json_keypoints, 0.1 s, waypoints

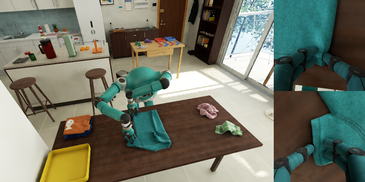R 605 -242 18, 4 5 -100, 57 82 7, 17, tips 0 -19 146, 12 15 146, -12 15 147. L 331 -160 18, 0 9 -100, 0 -100 -9, 12, tips 0 16 145, 12 -13 147, -12 -15 146. Base. Camera 1280 -282 959, -81 14 -58, 20 98 -5
{"right": {"points": [599.7, -248.7, 137.9, 594.2, -257.5, 16.9, 615.5, -227.3, 19.4], "thumb": [0.0, -19.2, 145.6], "index": [11.5, 14.9, 146.5], "middle": [-11.5, 14.8, 146.6]}, "left": {"points": [331.3, -170.9, 137.7, 330.9, -176.0, 16.7, 330.8, -143.7, 19.7], "thumb": [0.0, 15.5, 145.0], "index": [11.5, -12.9, 146.7], "middle": [-11.5, -15.0, 146.2]}, "base": [0.0, 0.0, 0.000]}

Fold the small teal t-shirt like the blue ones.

{"right": {"points": [602.9, -244.4, 132.7, 601.5, -246.8, 12.1, 614.8, -227.6, 13.9], "thumb": [0.0, -12.1, 145.5], "index": [11.5, 7.2, 146.6], "middle": [-11.5, 7.2, 146.7]}, "left": {"points": [332.0, -167.1, 137.5, 331.5, -166.2, 17.1, 331.4, -146.0, 18.9], "thumb": [0.0, 9.4, 145.6], "index": [11.5, -5.0, 146.8], "middle": [-11.5, -8.4, 146.9]}, "base": [0.0, -0.2, 0.000]}
